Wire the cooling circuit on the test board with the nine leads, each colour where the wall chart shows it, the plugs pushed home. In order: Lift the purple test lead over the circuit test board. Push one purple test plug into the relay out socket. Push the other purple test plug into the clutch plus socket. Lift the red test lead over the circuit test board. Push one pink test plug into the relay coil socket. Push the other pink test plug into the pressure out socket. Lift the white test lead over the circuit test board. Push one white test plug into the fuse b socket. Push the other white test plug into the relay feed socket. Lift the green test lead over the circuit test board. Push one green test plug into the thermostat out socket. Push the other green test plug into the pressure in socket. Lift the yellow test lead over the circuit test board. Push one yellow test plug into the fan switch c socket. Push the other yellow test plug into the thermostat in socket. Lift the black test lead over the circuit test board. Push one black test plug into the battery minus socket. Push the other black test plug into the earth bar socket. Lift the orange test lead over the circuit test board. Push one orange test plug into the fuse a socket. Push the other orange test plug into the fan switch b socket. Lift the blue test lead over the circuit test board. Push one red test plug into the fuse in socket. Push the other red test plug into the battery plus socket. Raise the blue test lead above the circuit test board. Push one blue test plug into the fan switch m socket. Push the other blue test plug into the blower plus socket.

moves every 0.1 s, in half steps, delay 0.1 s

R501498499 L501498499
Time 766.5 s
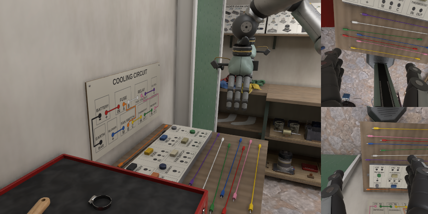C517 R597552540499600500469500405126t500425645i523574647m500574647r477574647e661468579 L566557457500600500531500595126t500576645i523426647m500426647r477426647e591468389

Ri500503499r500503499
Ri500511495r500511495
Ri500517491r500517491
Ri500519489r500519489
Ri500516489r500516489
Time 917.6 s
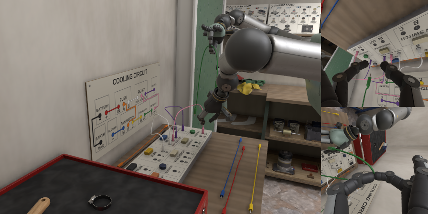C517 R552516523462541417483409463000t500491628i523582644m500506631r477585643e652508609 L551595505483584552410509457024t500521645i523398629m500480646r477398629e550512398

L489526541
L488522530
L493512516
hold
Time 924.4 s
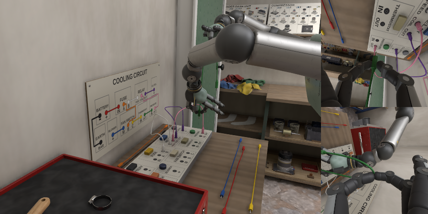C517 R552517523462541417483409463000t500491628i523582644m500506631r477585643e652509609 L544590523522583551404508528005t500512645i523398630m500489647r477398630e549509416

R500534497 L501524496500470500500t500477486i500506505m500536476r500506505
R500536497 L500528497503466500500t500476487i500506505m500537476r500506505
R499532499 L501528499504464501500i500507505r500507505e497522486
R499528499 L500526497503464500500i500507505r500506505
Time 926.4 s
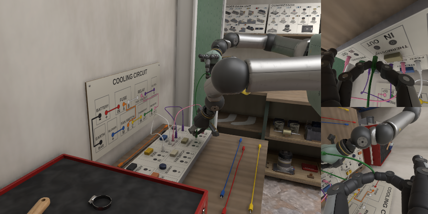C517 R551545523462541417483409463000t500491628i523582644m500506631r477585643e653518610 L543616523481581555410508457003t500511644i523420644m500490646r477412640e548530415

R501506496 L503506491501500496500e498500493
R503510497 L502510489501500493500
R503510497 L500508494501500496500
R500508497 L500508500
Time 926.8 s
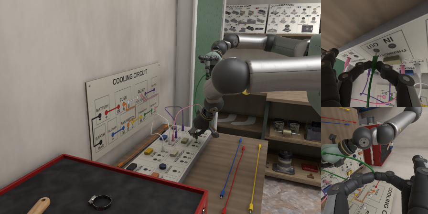C517 R551547523462541417483409463000t500491628i523582644m500506631r477585643e652518610 L543618522484581556410511457003t500511644i523422645m500490646r477412640e548530414

R501506499 L500508503
R503504497 L501506501
R503504497 L503504497
R501506496 L501504496
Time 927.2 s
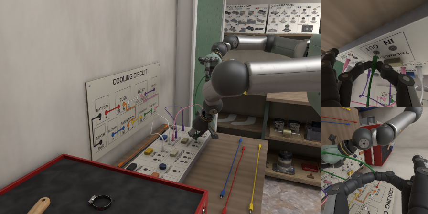C517 R551549523462541417483409463000t500491628i523582644m500506631r477585643e652519610 L543620523484581556410512457003t500511644i523422645m500490646r477412640e548531414

R501508496 L501508496
R503510497 L501512496
R501510499 L503516494
R501508499 L503518494
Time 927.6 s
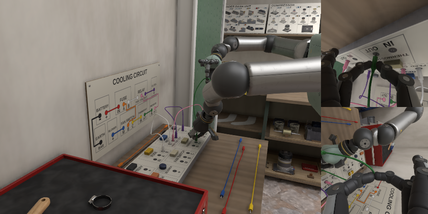C517 R551551523462541417483409463000t500491628i523582644m500506631r477585643e652520610 L543621523484581556410512457003t500511644i523422645m500490646r477412640e548532414

L503518494
L501522493t500478488
L503524491
L504526493
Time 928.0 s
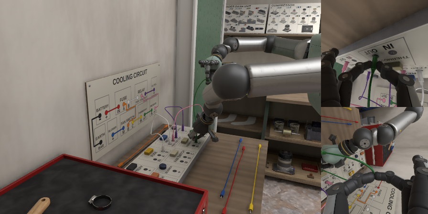C517 R551552523462541417483409463000t500491628i523582644m500506631r477585642e652520610 L543623523483580557410512457003t500510644i523422645m500489646r477412640e548534414

hold
L504516493t500477487m500537476
L503508494
L503500494
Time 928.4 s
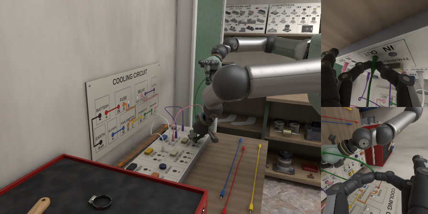C517 R551552523462541417483409463000t500491628i523582644m500506631r477585642e652520610 L543623523483580557410512457003t500510644i523422645m500489646r477412640e548534414

R500498497 L501496496
L501494496
L501496496
L503500497
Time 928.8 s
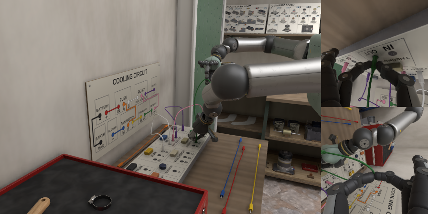C517 R550552523462541417483409463000t500491628i523582644m500506631r477585642e652520610 L543623523484581556410512457003t500510644i523422645m500489646r477412640e548534414

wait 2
Lt500480490m500532481
L501498496t500491497m500515494
Lt500501500m500500501
Lm500499500
hold
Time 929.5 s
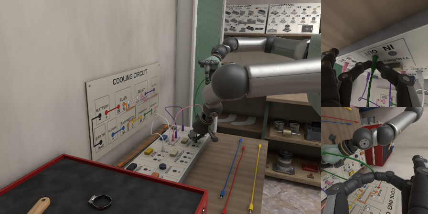C517 R551552523462541417483409463000t500491628i523582644m500506631r477585642e652520610 L543623523484581556410512457007t500512645i523422645m500488648r477412640e548534414

Lt500500499m500500499
Lt500502499m500499499
Lt500507500i500494497m500495499r500497498
Lt500510501i500487493m500492499r500493495
Lt500507501i500486492m500494500
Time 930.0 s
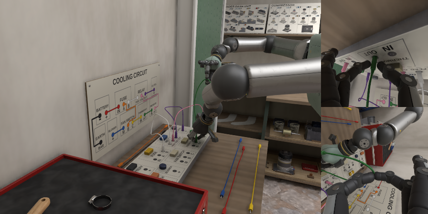C517 R550552523462541417483409463000t500491628i523582644m500506631r477585642e652520610 L543623523484581556410512457014t500516644i523419643m500484646r477410640e548534414

Li500487491r500495496
Li500489492m500500501r500495496
hold
L503498497i500495497m500501500r500495496
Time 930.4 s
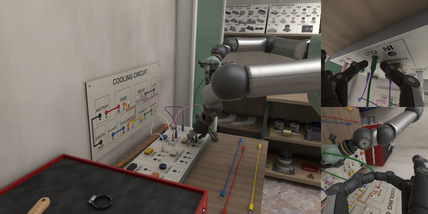C517 R550552523462541417483409463000t500491628i523582644m500506631r477585642e652520610 L543623523484581556410512457024t500521645i523403633m500479647r477405636e548534414

L503498494i500496497
R497498497 L508490477r500496496
R494498497 L517480456i500499499r500496496e500484462
R496498496 L532470442i500497497e501472452
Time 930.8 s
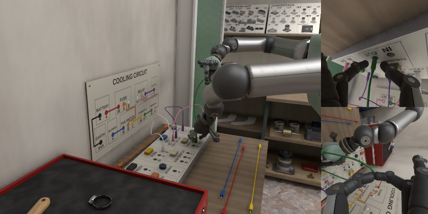C517 R550552523462541417483409463000t500491628i523582644m500506631r477585642e652520610 L544621520484581556410512457023t500521645i523400632m500480647r477401633e548533412

R498498496 L551464440497500500500r500498498
L563460444494500500500
L568458451494500500500
L559456470496500502500r500498498
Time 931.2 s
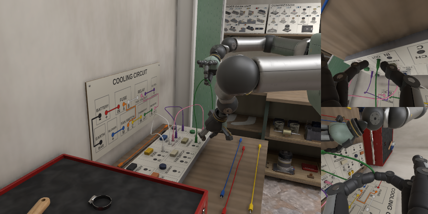C517 R549552523462541417483409463000t500491628i523582644m500506631r477585642e651520610 L556614507484582554410511457023t500521645i523400631m500480647r477403634e548527402

L541454489496500502500
L516462509
L498470523e498472531
L493484519r500495496
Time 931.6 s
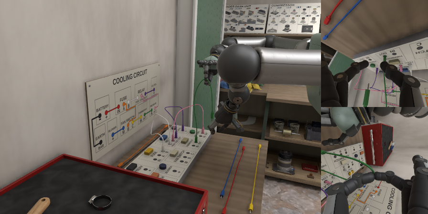C517 R549552523462541417483409463000t500491628i523582644m500506631r477586642e651520610 L562605507483583553410509457023t500521645i523400631m500480647r477405636e548521403

hold
L501496499
Lr500496496
Lr500497497
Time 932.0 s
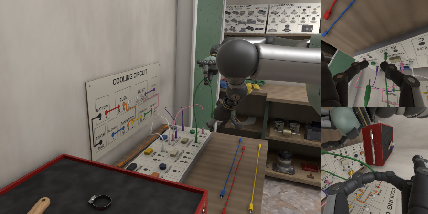C517 R549552523462541417483409463000t500491628i523582644m500506631r477586642e651520610 L561604508483583552410509457023t500521645i523400631m500480647r477400632e548518406

L501498499r500497497
L500480506
L499456513500498500500
L496446521
L494444530
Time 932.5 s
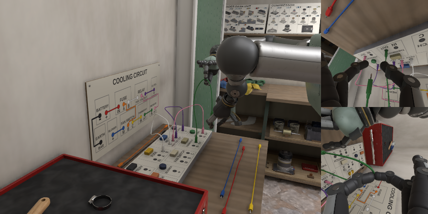C517 R549552523462541417483409463000t500491628i523582644m500506631r477586642e651520610 L561599510483583552411509456023t500521645i523400631m500480647r477401632e548515407

L490458531500498500500
L490474529
L492488517
hold
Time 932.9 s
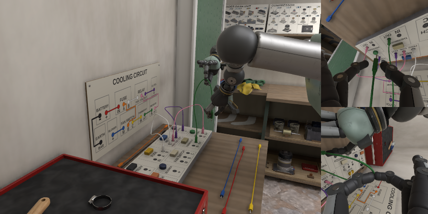C517 R549552523462541417483409463000t500491628i523582644m500506631r477586642e651520610 L559590517482584552411509455023t500521645i523400631m500480647r477401632e549510412

L500498497
hold
Li500498498m500501500
Lt500496500m500505500
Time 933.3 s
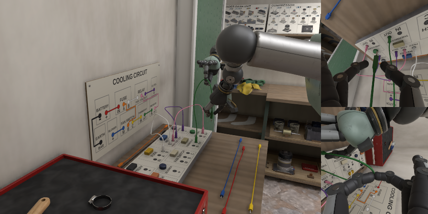C517 R549552523462541417483409463000t500491628i523582644m500506631r477586642e651520610 L558590518482583552411509455023t500521645i523400631m500480647r477401632e549510413

L498500496
Lt500496500m500505500
Lt500496500m500505500
Lt500496500m500505500
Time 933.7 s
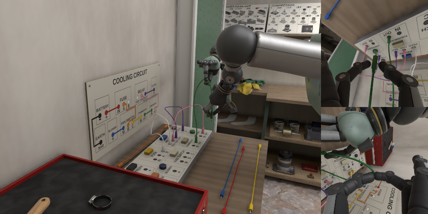C517 R549552523462541417483409463000t500491628i523582644m500506631r477586642e651520610 L558590517482583552411509455014t500517645i523401632m500485647r477401632e549510413

L503500497t500496500m500505500
Lt500496500m500506500
R501500499 L501500499t500498499m500505498
R498514514 L496512516t500489495i500499499m500519490r500499499
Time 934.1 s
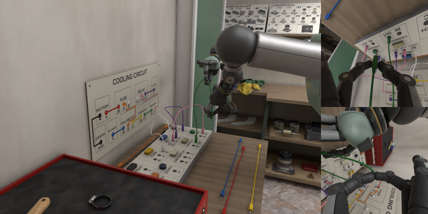C517 R549552523462541417483409463000t500491628i523582644m500506631r477586642e651520610 L558590517482583552411509455007t500514645i523401632m500489648r477401632e549510413

R491532536 L491526536500502500500t500480489i500502502m500531480r500502502e498514540
R485546554 L486538556t500476486i500505504m500535476r500505504
R484552564 L484544564t500477487i500506505m500534477r500506505
R482554566 L485546566499502501500t500479490i500506505m500532481r500506505
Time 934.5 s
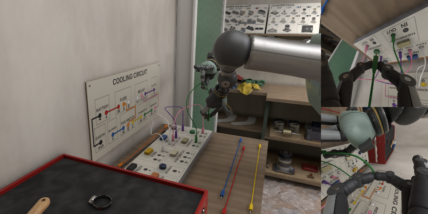C517 R547560532462541417483409463000t500491628i523582644m500506631r477586642e652522610 L555597527483584552411509456003t500512643i523404635m500491646r477404635e549513420

R485552563 L485548563t500478488i500505504m500535477
R487554551 L487550551r500504502
R490554537 L491554538i500502502r500503502
R495548517e484506493 L495548520r500504502
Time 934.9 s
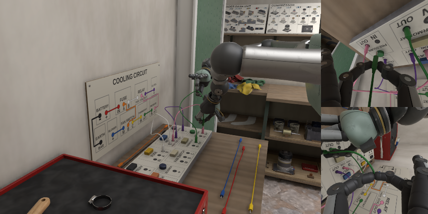C517 R543572546462541417483409463000t500491628i523582644m500506631r477586642e650525610 L552609540483584551410508457003t500512643i523410640m500491646r477411640e550521433

R499542504e486508498 L499542504501500501500t500480490m500532480r500505503
R501524499 L501522499i500502501
Lt500486494i500504502m500524487r500505503
L503498497t500491497i500505503m500517492
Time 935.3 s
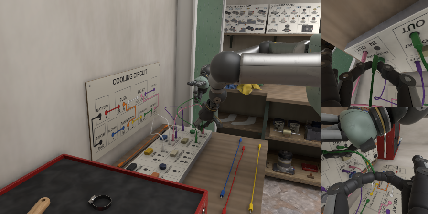C517 R542580547462541417483409463000t500491628i523582644m500506631r477586642e649527610 L551616542482584551410508457003t500512643i523412641m500491646r477416642e551527437

Li500504502
Li500504502
Li500502501m500516492r500499499
R500500497501500499500 L500502497i500502501
